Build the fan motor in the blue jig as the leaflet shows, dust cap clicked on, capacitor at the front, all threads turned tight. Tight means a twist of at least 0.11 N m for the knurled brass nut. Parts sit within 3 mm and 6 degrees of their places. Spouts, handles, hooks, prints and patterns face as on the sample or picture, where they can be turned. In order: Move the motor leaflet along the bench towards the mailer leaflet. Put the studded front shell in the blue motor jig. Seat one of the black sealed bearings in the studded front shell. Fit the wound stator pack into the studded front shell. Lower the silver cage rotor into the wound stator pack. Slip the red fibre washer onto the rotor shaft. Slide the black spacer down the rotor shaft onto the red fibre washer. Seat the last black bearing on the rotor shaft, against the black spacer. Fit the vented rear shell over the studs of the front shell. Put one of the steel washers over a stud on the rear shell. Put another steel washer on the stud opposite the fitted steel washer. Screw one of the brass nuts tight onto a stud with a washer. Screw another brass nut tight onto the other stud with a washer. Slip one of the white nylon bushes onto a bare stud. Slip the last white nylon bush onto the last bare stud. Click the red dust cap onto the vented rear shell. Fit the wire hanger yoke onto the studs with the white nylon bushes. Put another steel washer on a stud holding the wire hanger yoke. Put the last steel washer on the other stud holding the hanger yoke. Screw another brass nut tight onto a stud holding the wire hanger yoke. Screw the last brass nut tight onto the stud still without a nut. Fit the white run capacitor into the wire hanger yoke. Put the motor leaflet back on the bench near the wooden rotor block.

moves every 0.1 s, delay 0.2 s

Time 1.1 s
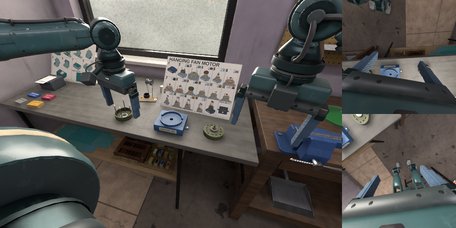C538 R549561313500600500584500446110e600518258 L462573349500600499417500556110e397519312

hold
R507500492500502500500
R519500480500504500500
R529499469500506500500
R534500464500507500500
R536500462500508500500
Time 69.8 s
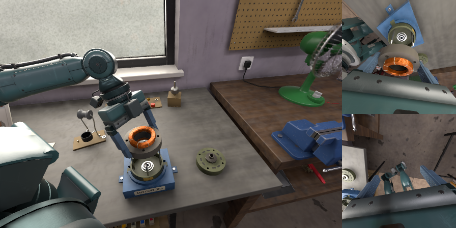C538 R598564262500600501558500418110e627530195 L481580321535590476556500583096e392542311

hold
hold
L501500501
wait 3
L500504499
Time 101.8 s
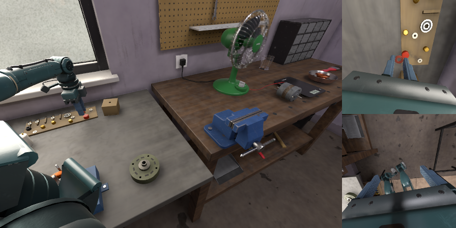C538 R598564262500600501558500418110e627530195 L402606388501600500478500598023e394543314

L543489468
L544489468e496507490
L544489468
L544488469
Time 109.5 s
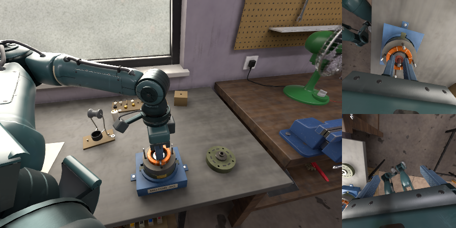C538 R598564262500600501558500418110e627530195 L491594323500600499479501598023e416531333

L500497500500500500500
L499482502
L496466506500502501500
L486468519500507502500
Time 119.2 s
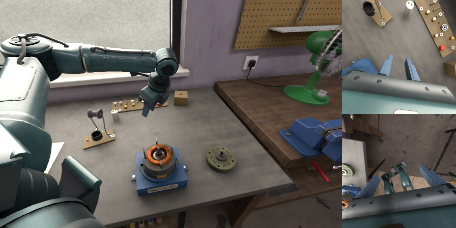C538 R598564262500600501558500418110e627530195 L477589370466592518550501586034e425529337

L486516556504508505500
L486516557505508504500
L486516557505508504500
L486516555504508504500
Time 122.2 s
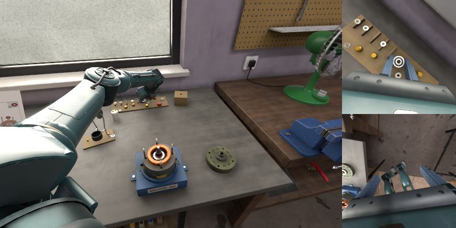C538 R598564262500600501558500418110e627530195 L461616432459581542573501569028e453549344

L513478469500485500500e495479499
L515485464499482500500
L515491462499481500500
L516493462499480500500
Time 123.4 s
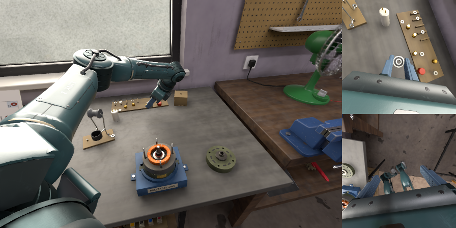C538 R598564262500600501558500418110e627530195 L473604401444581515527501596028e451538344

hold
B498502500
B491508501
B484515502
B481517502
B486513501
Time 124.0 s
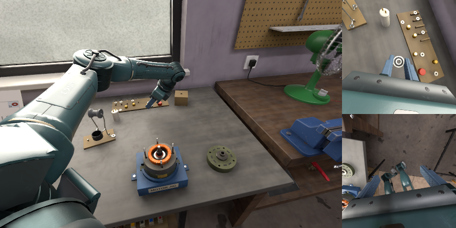C538 R598564262500600501558500418110e626530195 L473604401444581515527501596028e451538344

hold
hold
hold
hold
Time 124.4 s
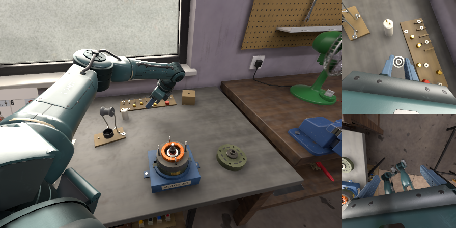C538 R598564262501600501557500418110e628530195 L473604401444581515527501596028e452538344

hold
hold
hold
L500494485500493500500
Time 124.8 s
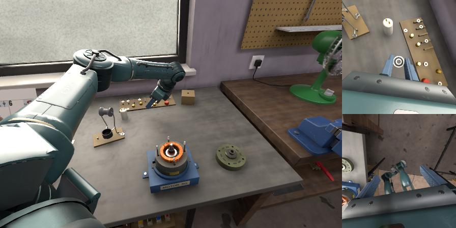C538 R598564262500600501558500418110e627530195 L473604401444581515527501596028e451538344

L500488469500487500500
L502484459500482500500
L502483456500480500500
L504482455499479500500e490490498
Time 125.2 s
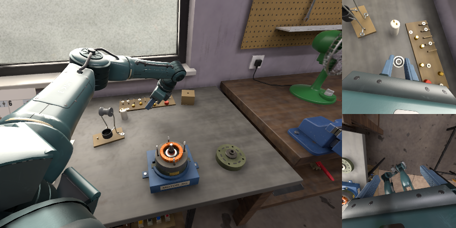C538 R598564262500600501558500418110e627530195 L473602395443581511519501598028e449537343

L506481455499479500500e494482497
L508482456499479501500e498477496
L511482457499479500500e498483497
L514482458500479500500e498486497
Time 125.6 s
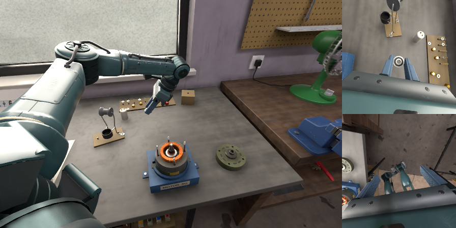C538 R598564262500600501558500418110e627530195 L475594377442581494490501600028e445532342

L516482459500479500500e501485497
L518482460499479500500e502485497
L521482461499479500500e502488497
L523482462499479500500e503491498
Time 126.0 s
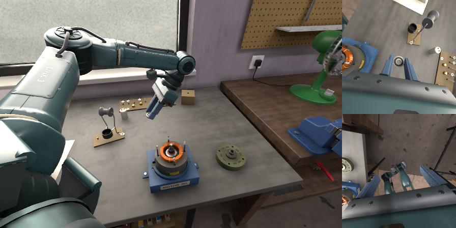C538 R598564262500600501558500418110e627530195 L480587360446581478462500593028e444525341

L526482463499479500500e504492498
L529482464500479500500e505491498
L529484466500480500500e507491498
L528490469500482500500
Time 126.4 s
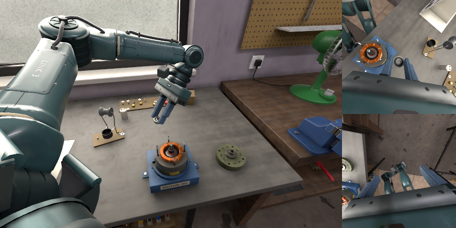C538 R598564262500600501558500418110e627530195 L490579344455581462437501577028e445520340

L525496474499484500500
L515500484499490500500
hold
L501500500500499499500
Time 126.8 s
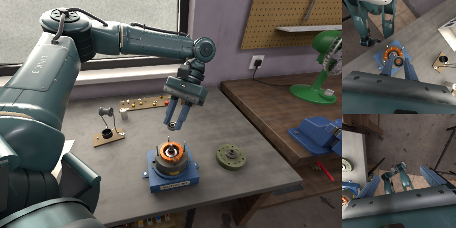C538 R598564262500600501558500418110e627530195 L501575331465581452419500558028e448518340

L500500501
L499501499
L496507495
L494513491
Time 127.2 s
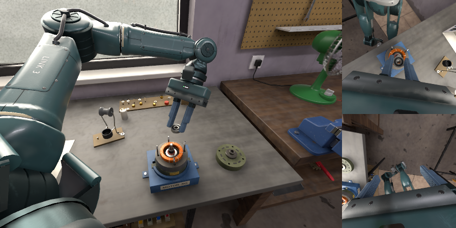C538 R598564262500600501558500418110e627530195 L503575330468581450417501555028e448518340

L492516489
L493515490
L496513493
L499510497
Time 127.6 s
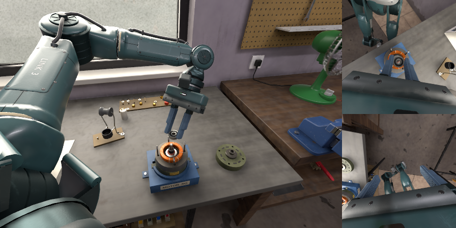C538 R598564262500600501558500418110e627530195 L500579326468581450417501555028e446520340

L500508500
L500507501
L500508500
L500509499
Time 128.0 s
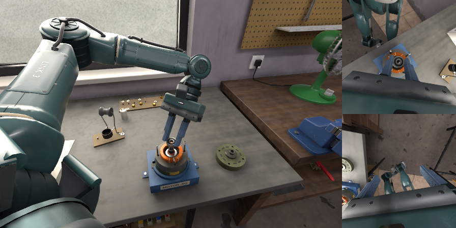C538 R598564262500600501558500418110e627530195 L499584325468581450417501555028e445522340

L500506500
hold
hold
L500502500500500500510
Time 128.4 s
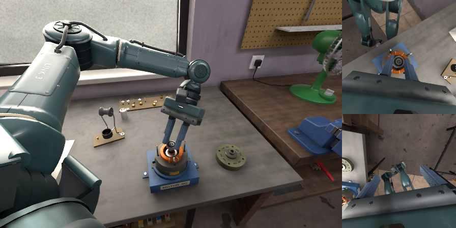C538 R598564262500600501558500418110e627530195 L499587325468580450417501555028e445523341

L500502500500500500507
hold
hold
L500498500e500495499
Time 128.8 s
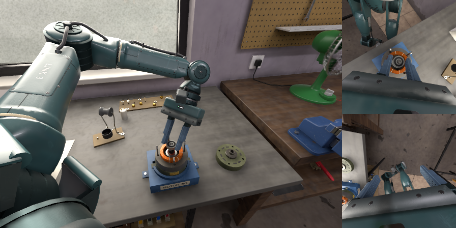C538 R598564262500600501558500418110e627530195 L499587325468580450417501555035e445523341

L500492500501500500500
L500487500502500499500
L500490501506500496500
L500496501511500492500
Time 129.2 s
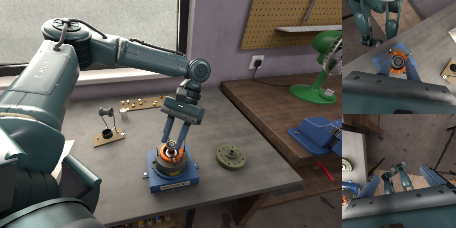C538 R598564262500600501558500418110e627530195 L499585325468581451417500555035e445522341

L501500501515500490500
L501500501516500489500
L501500502516500489500
L501500502516500489500
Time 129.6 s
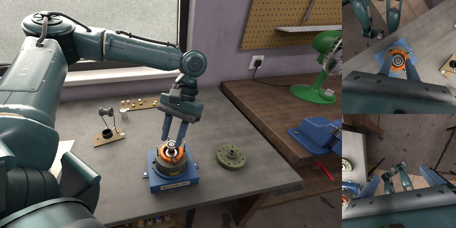C538 R598564262500600501558500418110e627530195 L499584325477591465417501556035e439519339

L501500501516500490500e481494492
L501500501516500490500
L500502501513500491500
L500505501509500493500
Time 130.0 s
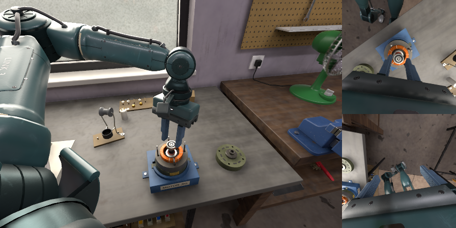C538 R598564262500600501558500418110e627530195 L500584325492599488417500556035e431517336

L500504501505500497500
hold
L501500500500500500500
L500500500499500500477
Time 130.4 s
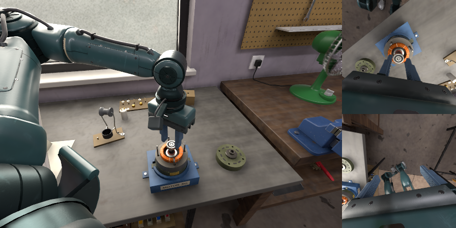C538 R598564262500600501558500418110e627530195 L500585326500600500417500556035e426518334

hold
L500500500500500500500
hold
hold
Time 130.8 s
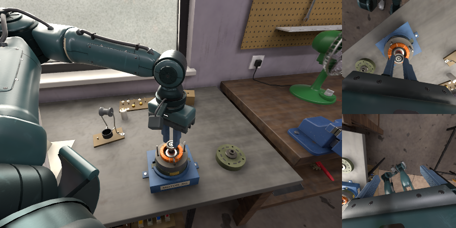C538 R598564262500600501558500418110e627530195 L500585326500600499417501556019e426518334

hold
L500501500
L500504500
L500508500
L500510500
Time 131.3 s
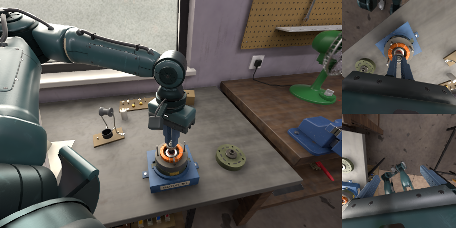C538 R598564262500600501558500418110e627530195 L500585326500600499417501556012e426518334

L499512500
L499516500
L499517500
L499517500
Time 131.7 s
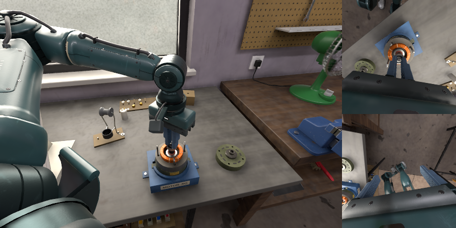C538 R598564262500600501558500418110e627530195 L500588326501600500417501556012e426519335

L499516500
L499516500
hold
hold
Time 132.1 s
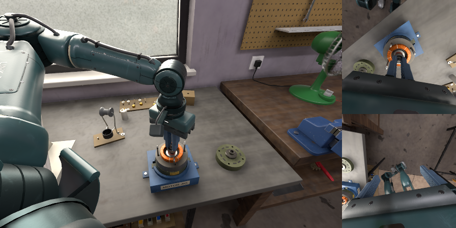C537 R598564262500600501558501418110e627530196 L500590326501600500417500556012e427520336

L499507500e501499500
L499499500e500495498
L500490500
L503482501500501500500
L518478504500506500500
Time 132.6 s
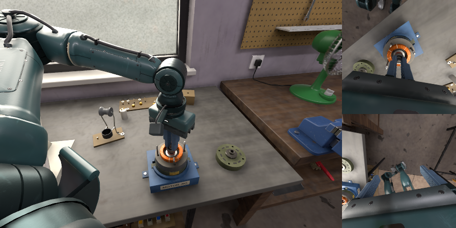C538 R598564262500600501558500418110e627530195 L500588326500600499417500556012e427518334

L534481508500512500540
L547493510500516500540
L550506510500517500540
L551516511500518500540
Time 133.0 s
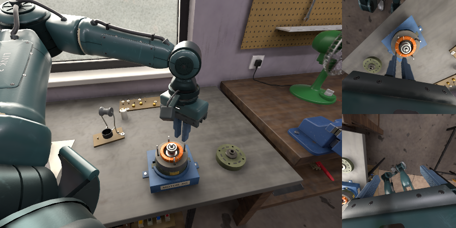C538 R598564262500600501558500418110e627530195 L509581328500600499424500565019e433514335

L549522511500517499540e550507506
L548527510501517499540
L545528510501516499540
L545529510500516499540
